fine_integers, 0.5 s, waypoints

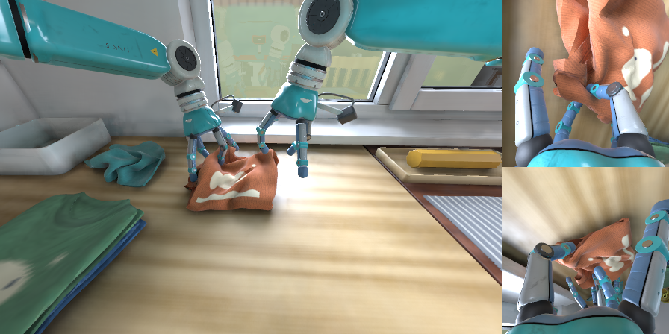R 492 -57 84, -2 23 -97, -26 94 23, 44, tips 0 -29 123, 96 0 108, 0 29 123, -96 0 108. L 531 83 29, -19 -29 -94, -50 -80 34, 5, tips 0 11 121, 77 0 122, 0 -7 119, -76 0 122. Base. Head 0 35. Camera 166 0 268, 82 0 -58, 0 -100 0
49221,-5720,8376,-4045,30828,3716,4403,0,-2865,12317,9645,0,10836,0,2878,12289,-9634,0,10848,53078,8309,2911,26938,-7720,-1429,511,0,1101,12111,7694,0,12158,0,-750,11857,-7550,0,12196,0,0,0,16,6118

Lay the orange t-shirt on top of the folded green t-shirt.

50981,-5844,7599,-3880,30566,3862,4575,0,-2946,12316,9580,0,10836,0,2960,12288,-9570,0,10923,53074,8314,2908,26937,-7715,-1431,0,0,-553,10962,7729,0,12139,0,1197,10430,-7571,0,12162,7,0,1,16,6144
